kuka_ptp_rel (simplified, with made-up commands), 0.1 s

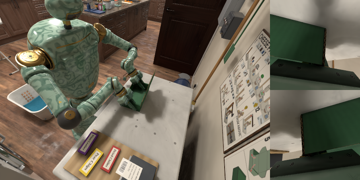R joints 75 23 -89 112 54 -104 119, 528 -34 28, 70 6 -71, -7 100 2, 19. L joints 59 44 -72 126 52 -108 113, 503 174 25, 68 5 -73, -8 100 0, 19. Torso joints 282. Base. Camera 696 -494 656, -26 67 -70, 90 42 7

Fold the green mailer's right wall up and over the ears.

R: PTP_REL {A1 0.17, A2 -0.85, A3 -0.02, A4 -0.72, A5 1.29, A6 -2.14, A7 0.28}
R: GRIP(28.1)
L: PTP_REL {A1 0.03, A2 -0.59, A3 -0.22, A4 -0.24, A5 0.65, A6 -2.07, A7 0.10}
L: GRIP(27.8)
